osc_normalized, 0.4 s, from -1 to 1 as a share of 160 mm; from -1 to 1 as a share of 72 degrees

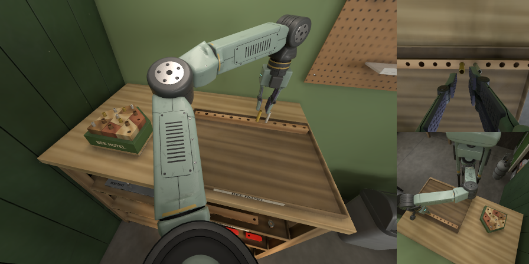R 727 -235 113, -1 0 -100, -19 -98 1, 22. Base. Head 2 45. Camera 237 3 449, 71 2 -70, 3 -100 0

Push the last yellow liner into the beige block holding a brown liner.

[0.004, 0.008, -0.106, 0.000, 0.000, 0.000, 0.63, 0.000, 0.000, 0.000, 0.000, 0.000]
